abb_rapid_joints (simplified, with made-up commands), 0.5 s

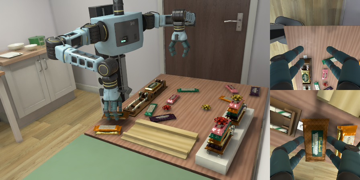R joints 87 75 -98 95 -92 78 -107, 460 -420 39, 0 1 -100, 60 -80 0, 50, tips 19 -32 131, 19 34 131, -19 34 131, -19 -32 131. L joints 85 46 -73 118 -87 103 86, 403 139 170, 0 0 -100, 97 24 0, 53, tips 18 34 131, 19 -35 131, -19 -35 131, -19 34 131. Torso joints 643. Base. Camera 1193 -928 544, -69 60 -41, 68 72 -8
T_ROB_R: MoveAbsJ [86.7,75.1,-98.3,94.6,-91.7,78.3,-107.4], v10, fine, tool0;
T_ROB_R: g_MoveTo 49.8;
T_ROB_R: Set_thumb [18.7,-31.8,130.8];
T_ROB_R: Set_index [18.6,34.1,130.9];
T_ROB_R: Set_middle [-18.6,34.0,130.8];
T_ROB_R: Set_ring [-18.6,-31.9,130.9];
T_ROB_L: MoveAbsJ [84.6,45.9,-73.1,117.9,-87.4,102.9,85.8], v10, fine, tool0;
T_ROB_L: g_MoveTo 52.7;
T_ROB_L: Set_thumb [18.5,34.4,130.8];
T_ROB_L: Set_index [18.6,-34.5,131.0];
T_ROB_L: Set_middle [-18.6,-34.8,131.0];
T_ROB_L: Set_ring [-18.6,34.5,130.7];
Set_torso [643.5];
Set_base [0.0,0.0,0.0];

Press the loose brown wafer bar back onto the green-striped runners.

T_ROB_R: MoveAbsJ [91.6,69.4,-97.8,106.2,-91.0,83.5,-143.4], v200, fine, tool0;
T_ROB_R: g_MoveTo 35.0;
T_ROB_R: Set_thumb [18.7,-24.2,129.4];
T_ROB_R: Set_index [18.6,20.3,128.6];
T_ROB_R: Set_middle [-18.6,20.3,128.4];
T_ROB_R: Set_ring [-18.6,-18.0,128.1];
T_ROB_L: MoveAbsJ [84.4,45.9,-73.3,118.0,-87.7,102.6,85.8], v10, fine, tool0;
T_ROB_L: g_MoveTo 53.2;
T_ROB_L: Set_thumb [18.5,34.2,130.8];
T_ROB_L: Set_index [18.6,-34.7,131.1];
T_ROB_L: Set_middle [-18.6,-35.5,131.0];
T_ROB_L: Set_ring [-18.6,35.1,130.7];
Set_torso [645.8];
Set_base [0.0,-0.1,0.0];
